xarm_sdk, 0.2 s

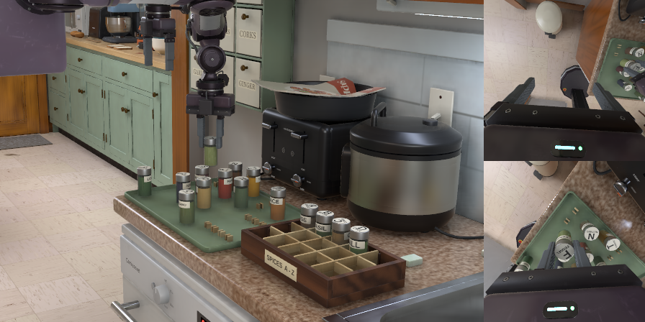R 521 -5 124, 0 0 -100, 68 -74 0, 32. L 510 244 291, 0 0 -100, 0 -100 0, 110. Base. Camera -370 -1468 527, 54 80 -25, 83 -55 1
right.set_servo_cartesian([521.5, -4.5, 123.7, 179.8, -0.1, 42.6])
right.set_gripper_position(251)
left.set_servo_cartesian([510.2, 243.8, 290.8, 179.9, 0.1, 0.0])
left.set_gripper_position(850)
base.move(0.0, 0.0, 0.0)

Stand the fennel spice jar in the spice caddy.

right.set_servo_cartesian([518.2, -47.5, 146.1, 179.9, 0.0, 42.6])
right.set_gripper_position(168)
left.set_servo_cartesian([510.0, 243.3, 291.0, 180.0, 0.1, 0.0])
base.move(0.1, -0.1, 0.0)
